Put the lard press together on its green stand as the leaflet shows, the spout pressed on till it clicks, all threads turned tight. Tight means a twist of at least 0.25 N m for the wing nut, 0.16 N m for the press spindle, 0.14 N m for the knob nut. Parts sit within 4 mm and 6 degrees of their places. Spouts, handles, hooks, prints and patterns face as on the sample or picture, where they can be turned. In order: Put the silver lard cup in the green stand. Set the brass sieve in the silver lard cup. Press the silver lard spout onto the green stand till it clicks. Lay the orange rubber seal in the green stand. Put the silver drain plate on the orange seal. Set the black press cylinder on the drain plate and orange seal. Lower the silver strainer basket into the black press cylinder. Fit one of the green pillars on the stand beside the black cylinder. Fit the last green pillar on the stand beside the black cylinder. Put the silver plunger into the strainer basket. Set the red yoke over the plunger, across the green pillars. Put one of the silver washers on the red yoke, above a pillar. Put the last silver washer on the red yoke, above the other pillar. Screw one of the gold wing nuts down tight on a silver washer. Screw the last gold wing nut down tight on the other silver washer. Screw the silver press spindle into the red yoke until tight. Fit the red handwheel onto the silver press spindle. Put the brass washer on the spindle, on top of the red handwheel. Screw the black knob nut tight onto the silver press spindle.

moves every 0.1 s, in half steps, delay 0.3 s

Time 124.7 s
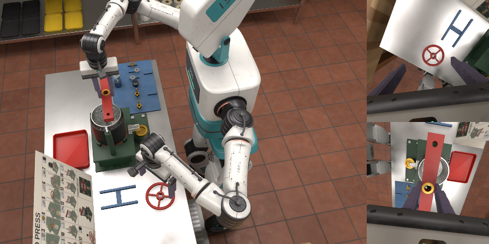C554 R428773475500600501402500480036e452717545 L481802397500600500423500564128e538743350

R498522501e495510504
R499510503e497506503
hold
hold
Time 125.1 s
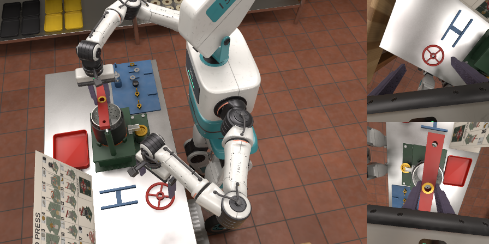C554 R426777471500600500402500481036e451719542 L480801397500600500423500564128e538743350

hold
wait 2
R503490501
hold
hold
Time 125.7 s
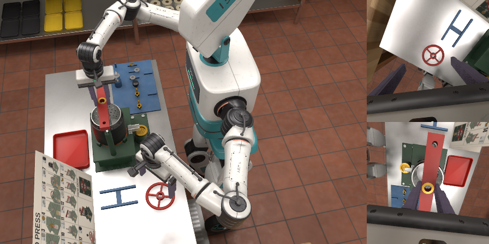C554 R426778471500600500402500481036e451719542 L481802397500600500423500564128e538743350

hold
R503504501
R504514500
R504516500
R500512500
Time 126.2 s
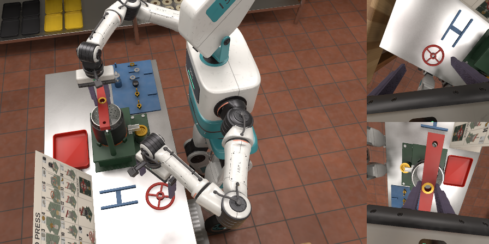C554 R426778472500600500402500481036e451720542 L481802397500600500423500564128e538743350

R500520500e497508503
R503528501e497508503
R503524501e497510503
R502516499e498506501
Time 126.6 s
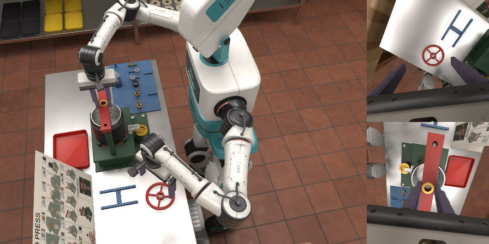C554 R427783472500600500402500481036e450722543 L481802397500600500423500564128e538743350

R502504499e500500500
hold
hold
R502502499500500500512
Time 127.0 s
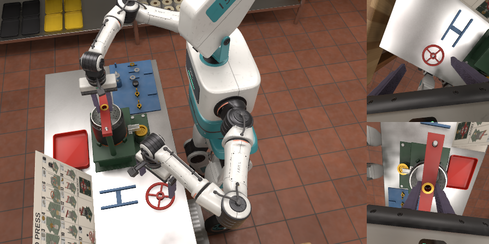C554 R427789472500600500402500481036e449724543 L481801397500600500423500564128e538743350

hold
hold
hold
hold
hold
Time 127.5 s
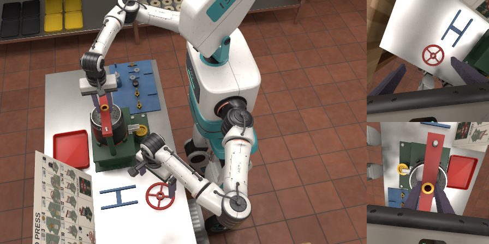C554 R427789472499600500402500481036e449724543 L481801397500600500423500564128e538743350

hold
hold
hold
hold
R498500501
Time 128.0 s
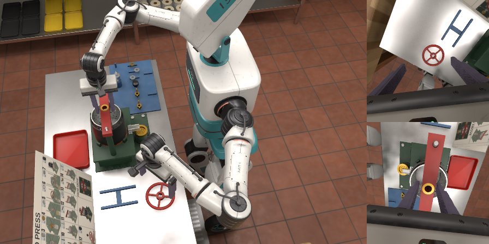C554 R427790472500600500402500481048e449724543 L481802397500600500423500564128e538743350

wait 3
R500480500
R501458502500498500500
R507442510500494500500
R513440525500490500494
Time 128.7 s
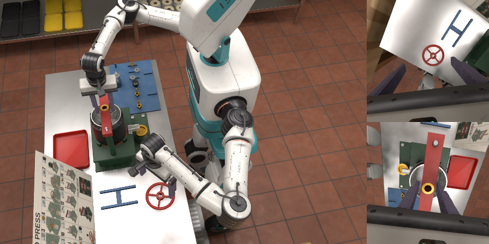C554 R427788472500600500402500481048e449723543 L481802397500600500423500564128e538743350

R524464551500484500500e510480552
R536500572500476500500e508494577
R543524584499470498500e508512593
R547534588501468497500e511522596
